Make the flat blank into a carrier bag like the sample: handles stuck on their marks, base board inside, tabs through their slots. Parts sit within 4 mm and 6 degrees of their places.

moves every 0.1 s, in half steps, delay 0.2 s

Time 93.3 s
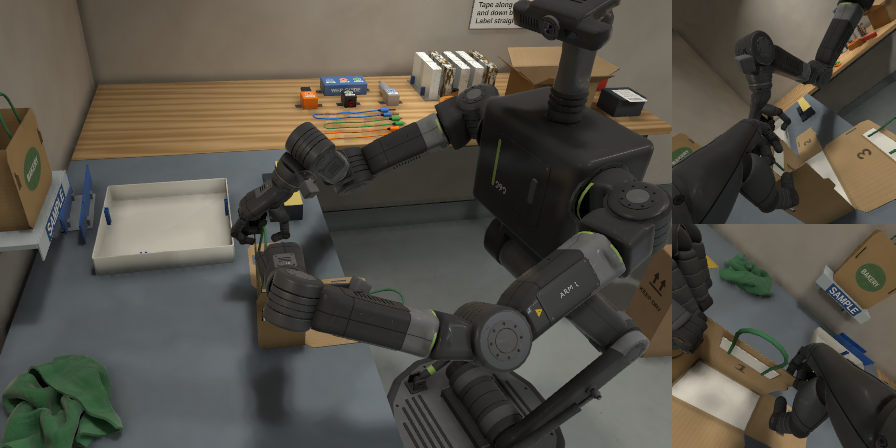C535 R471669460506600501402506481018t516524607i517570607m506543574r490540566l478539560e515663525 L486664426491590544517544412018t516476606i517430608m506456574r490460566l478461559e564652387

R504508502 L498496510t500496499
Rm500501503 L500498508
L501498504t500497499
Ri500500499
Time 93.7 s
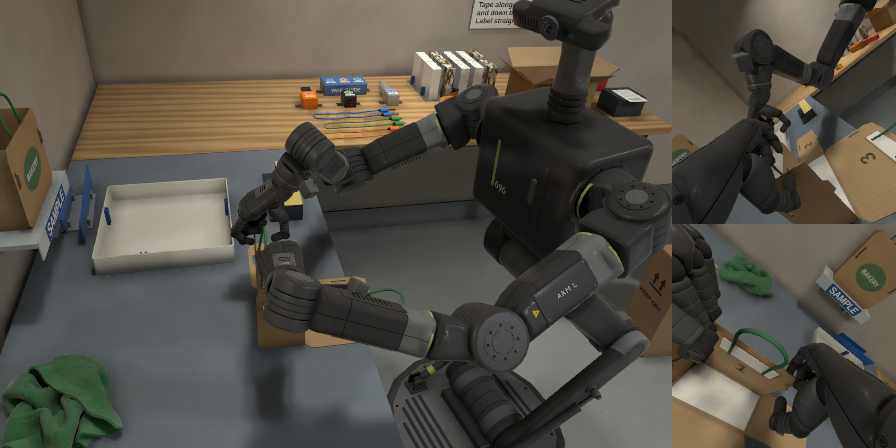C535 R471669460506600501402506481018t516524607i517570608m506543574r490540566l478539560e515663526 L485665429491588546517547413021t517479607i517430608m506456574r490460566l478461559e564654389

hold
hold
L502502496493500498500
R503506503 L502504490483500496500
R499498511 L504506483473500494500e496474490
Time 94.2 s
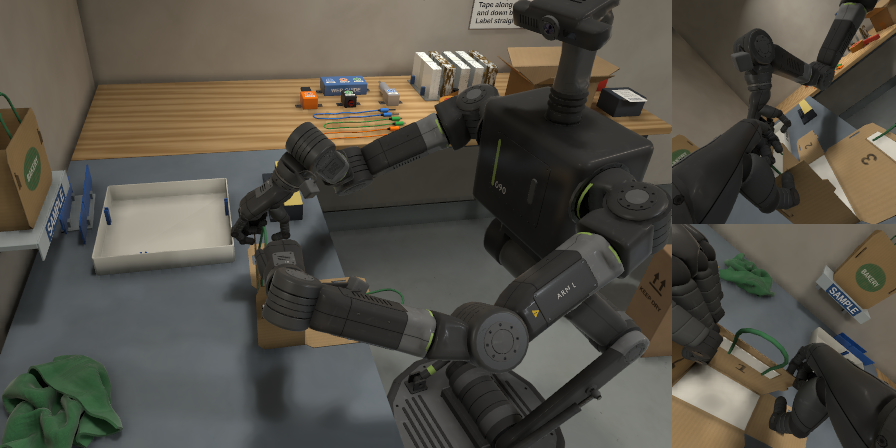C535 R471669460506600501402506481019t516524607i517570608m506544574r490540566l478539560e515663526 L485665429491589546517546413018t517476606i517430608m506456574r490460566l478461559e564654389

R494490527i500499500 L505510482468500494500e496470487
R487488557m499500501 L505512482469500496500
R485490581500494500500e498500569 L505512487475500496500
R491502579500482503500m500500498 L503514497
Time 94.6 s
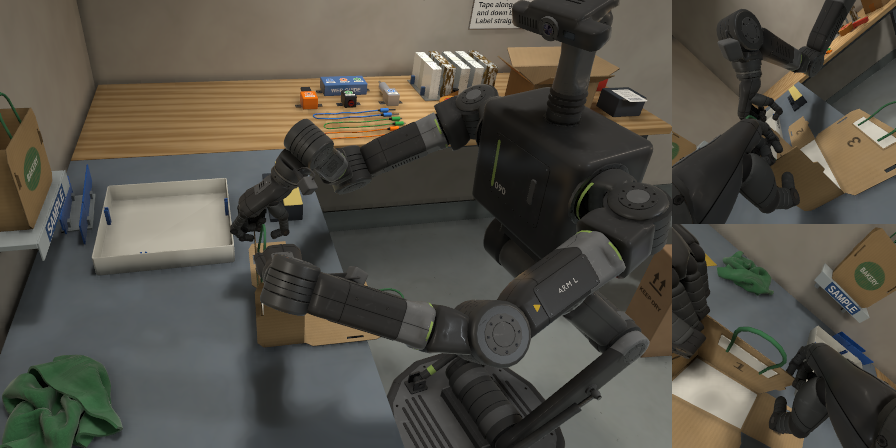C535 R470668463507600501402507481019t517524607i517570607m506544576r490540566l478539560e514663527 L486668425494596528518529406018t517476606i517430608m506456574r490460566l478461559e563650387

R497512559498470504500 L503516506
R502522538498464504500 L501512504500500500500
R503524527498462504500 L503506500
R505524523498460504500
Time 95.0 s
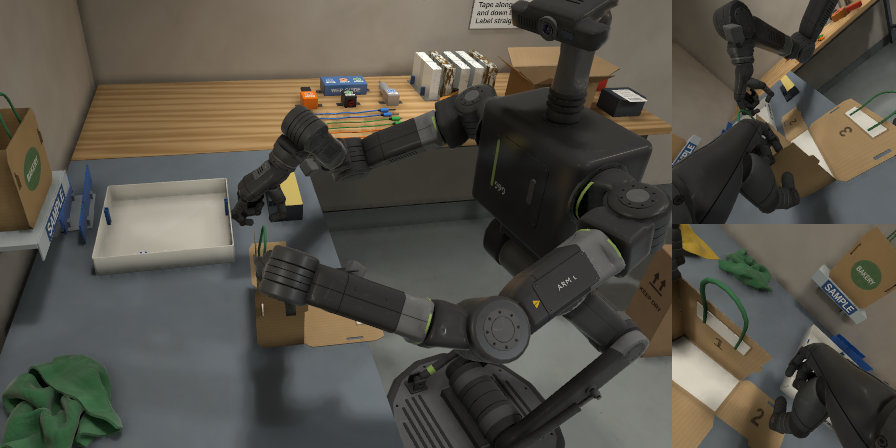C535 R468670477505600501406505467018t517524607i517570608m506544575r490540566l478539560e515665541 L486670424495598520519521404018t517476606i517430608m507456573r490460566l478461559e563648387

R503524524497460503500
R503524524497462503500 Lm499500502
R503524524497462503500
R505524523497462503500
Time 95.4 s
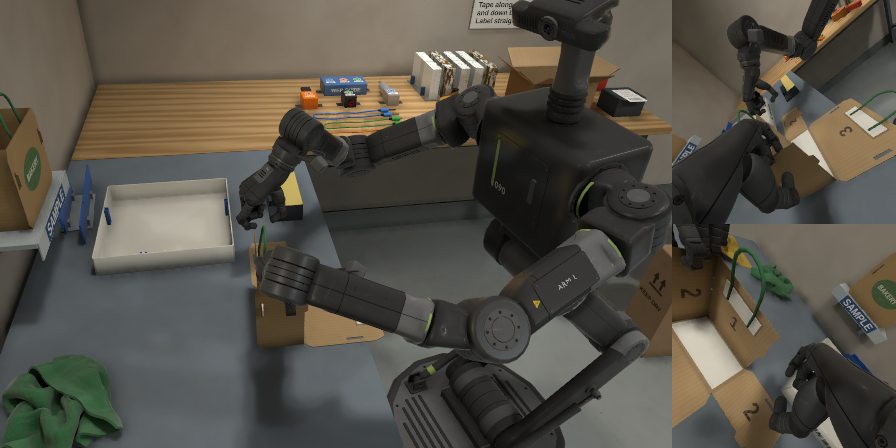C535 R468675482502600501418502442018t517524607i517570608m506544575r490540566l478539560e519668552 L486670424495598520519521404018t517476606i517430608m506456573r490460566l478461559e563649387

R505522523497462503500
R506524524496460504500 Lm500500503
R506522524496460504500
R504524526496460501500
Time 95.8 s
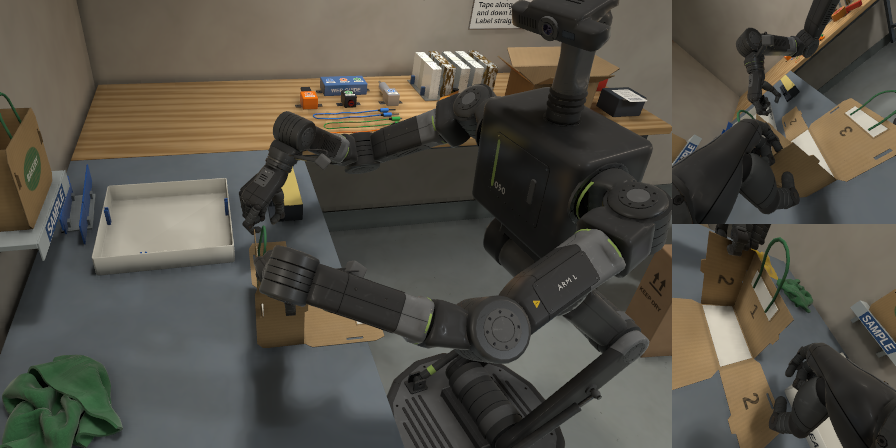C535 R469680487500600499437499422018t517524607i517570608m506544575r490540566l478539560e523669560 L486670424495598520519521404018t517476606i517430608m506456573r490460566l478461559e563648387

R503524524496462501500 Lm501500503
R505524523496462501500
R505524523497462503500
R503522524496460501500
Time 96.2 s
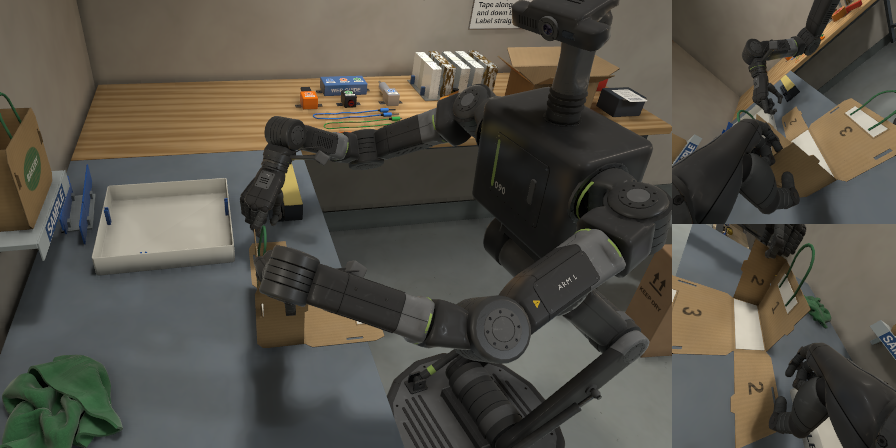C535 R469685491499600496461496408018t517524607i517570608m506544575r490540566l478539560e526670566 L486670424495598520519521404017t517476606i517430608m506457574r490460566l478461559e563648387

R503524524496460501500
R503524524496460501500
R505524523496462501500 Lm499500502
R505524523494462500500
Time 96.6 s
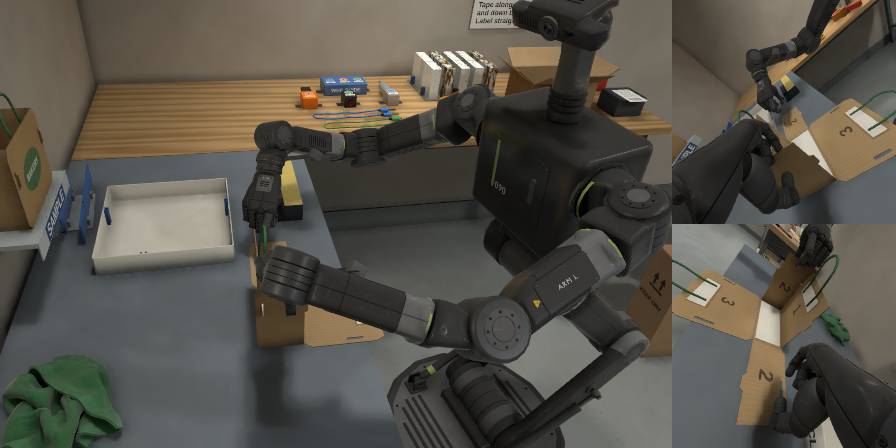C535 R470691496499600493487493401018t517524607i517570608m506544575r490540566l478539560e528670568 L486670424495598520519521404017t517476606i517430608m507457574r490460566l478461559e563648387

R505528523494462500500 Lm499499502
R502542517497470500500
R502556511500480500500
R503552506500490500500
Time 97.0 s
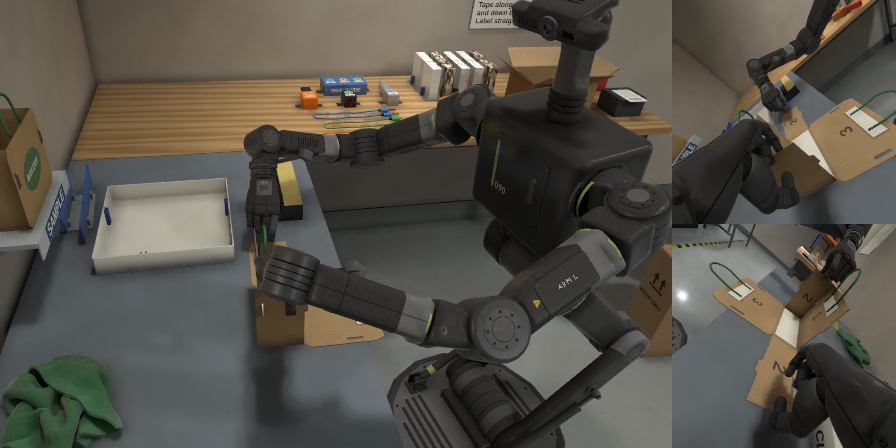C535 R470697501502599489513489402018t517524607i517570608m506544575r490540566l478539560e527670567 L486670424495598520519521404017t517476606i517430608m506457574r490460566l478461559e563648387

R501534501
R501514499
hold
hold
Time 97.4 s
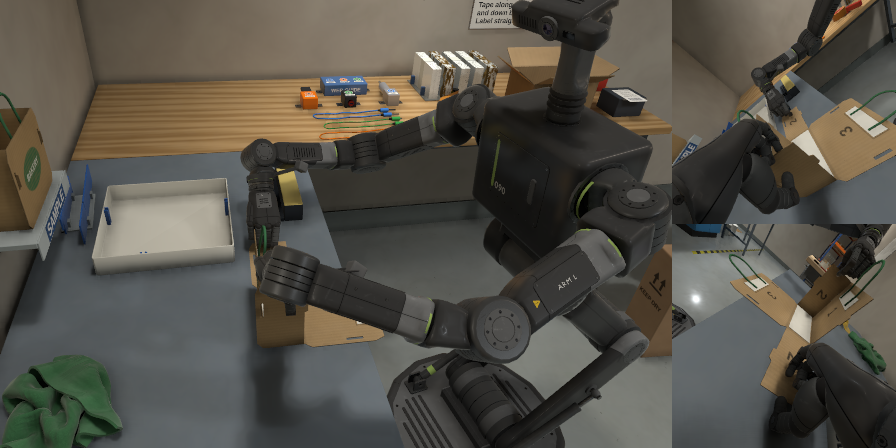C535 R470705502502599488520488403018t517524606i517570608m506544575r490540566l478539560e528672566 L486670424495598520519521404017t517476606i517430608m506457574r490460566l478461559e563649387

R504504496 Lm501500502
R506502495500502500500
R508502490t501499501
R506502489
R505500490t501500501 Lm500499503
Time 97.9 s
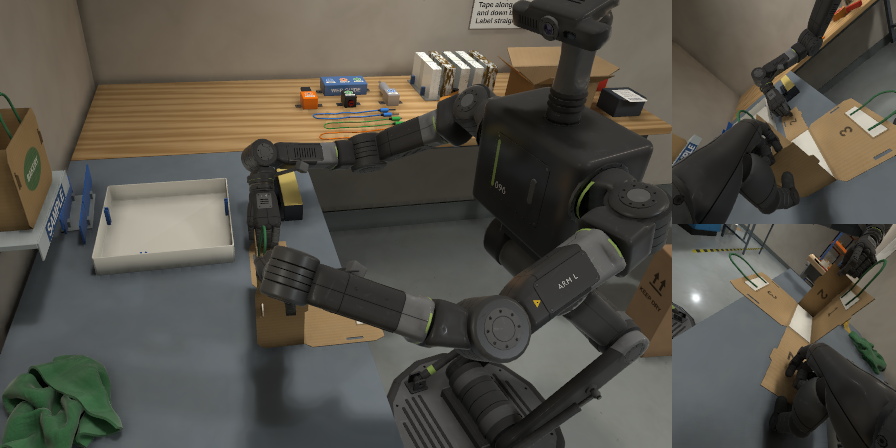C535 R471705502502599489519489403018t516524606i517570608m506544575r490540566l478539560e528672566 L486670424495598520519521404017t517476606i517430608m507457574r490460566l478461559e562648387

R506498492
R506494492t502501501 Lm499499503
R505490493
R505482493
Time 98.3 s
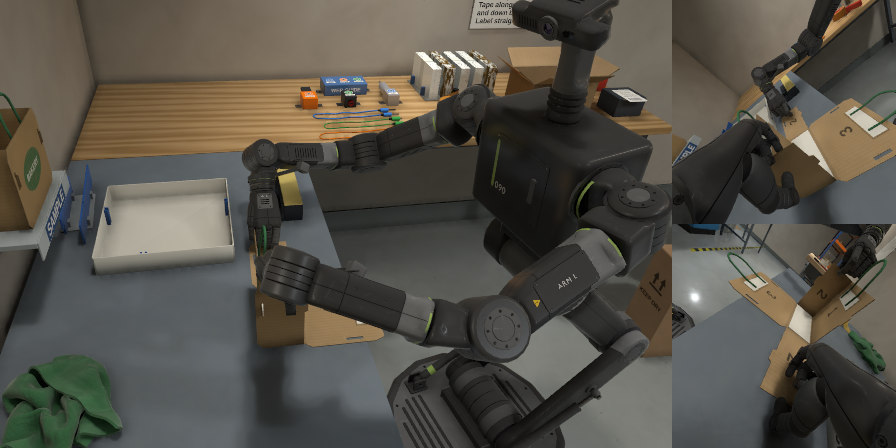C535 R471705502502599489519489402019t516523607i517570608m506544575r490540566l478539560e528672565 L486670424495598520519521404017t517476606i517430608m507457574r490460566l478461559e563648387

R503472492
R505460490500502500500t500503498
R505452487t500504498
R505442482 Lm500499504
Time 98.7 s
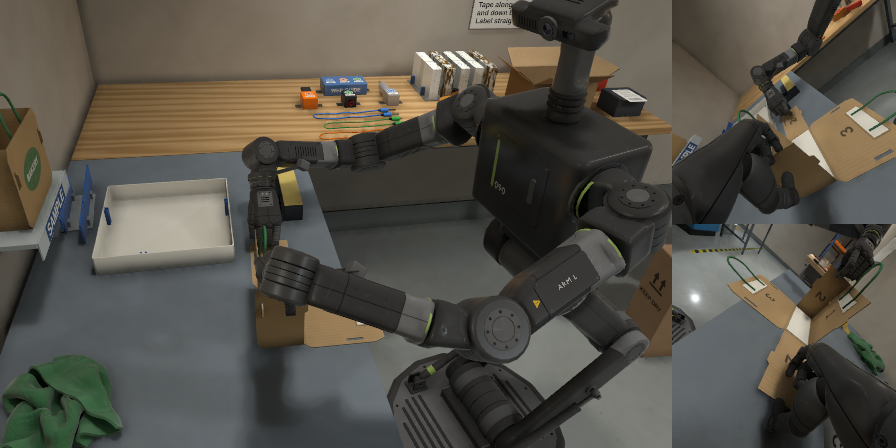C535 R471703501502599489519489402021t518521608i517570607m506544575r490540566l478539560e528672566 L486670424495598520519521404017t517476606i517430608m506457574r490460566l478461559e563649387

R507434475t499505498
R507428466493500498500
R511426458486500496500t499506497
R512428448480500496500t499506498
